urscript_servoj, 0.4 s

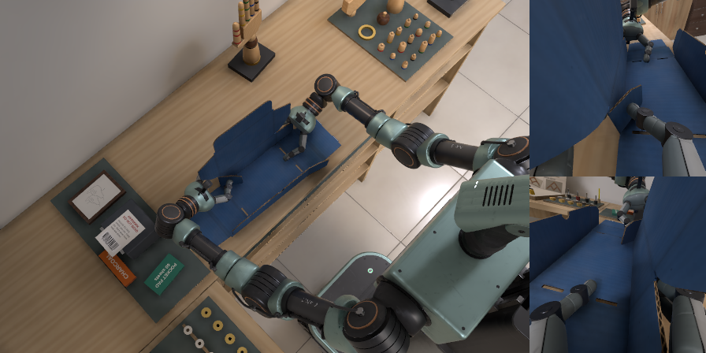R joints 36 2 46 67 -88 -22, 591 -42 23, -1 91 -41, 97 11 22, 59, tips 0 -38 146, 12 39 147, -12 38 146. L joints 39 12 48 71 -89 -17, 628 146 51, 11 -87 -47, -97 -1 -23, 26, tips 0 21 143, 12 -22 145, -12 -23 145. Torso joints 682. Base. Camera 158 432 1402, 27 -26 -93, -71 -71 -1
servoj([0.6349, 0.0324, 0.7999, 1.1762, -1.5420, -0.3819]) # right
rq_move(135) # right
set_thumb([0.000, -0.038, 0.146]) # right
set_index([0.012, 0.039, 0.147]) # right
set_middle([-0.012, 0.038, 0.146]) # right
servoj([0.6796, 0.2039, 0.8338, 1.2345, -1.5538, -0.3032]) # left
rq_move(202) # left
set_thumb([0.000, 0.021, 0.143]) # left
set_index([0.012, -0.022, 0.145]) # left
set_middle([-0.012, -0.023, 0.145]) # left
set_torso([0.682])
set_base([0.000, 0.000, 0.0000])

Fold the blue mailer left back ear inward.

servoj([0.6185, 0.0312, 0.7908, 1.1586, -1.5154, -0.4251]) # right
rq_move(123) # right
set_thumb([0.000, -0.047, 0.147]) # right
set_index([0.012, 0.032, 0.146]) # right
set_middle([-0.012, 0.038, 0.147]) # right
servoj([0.6730, 0.1909, 0.8244, 1.2480, -1.5231, -0.2261]) # left
rq_move(212) # left
set_thumb([0.000, 0.018, 0.144]) # left
set_index([0.012, -0.020, 0.146]) # left
set_middle([-0.012, -0.021, 0.146]) # left
set_torso([0.681])
set_base([0.000, 0.000, 0.0001])
